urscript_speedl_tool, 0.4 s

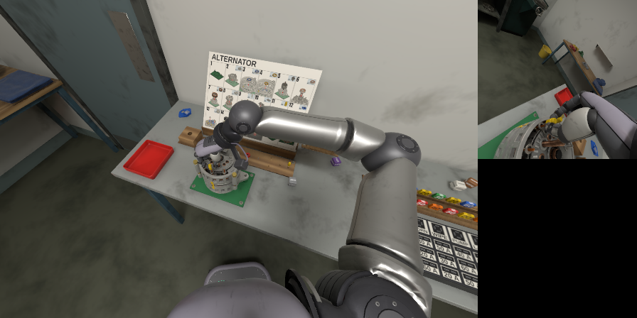R -83 418 274, 0 100 1, -100 0 8, 1, tips 13 30 104, 13 49 105, 5 38 52, -9 36 48. Base. Head -6 54. Camera 613, 0 81 58, 100 0 0

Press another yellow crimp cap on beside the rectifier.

speedl(in_tool([-0.004, -0.003, 0.009, -0.07, 0.01, 0.00]), a=5)
rq_move(255)
set_thumb([0.000, 0.000, 0.000])
set_index([0.000, 0.000, 0.000])
set_middle([0.000, 0.000, 0.000])
set_ring([0.000, 0.000, 0.000])
set_base([0.000, 0.000, 0.000])
set_head([0.00, 0.00])
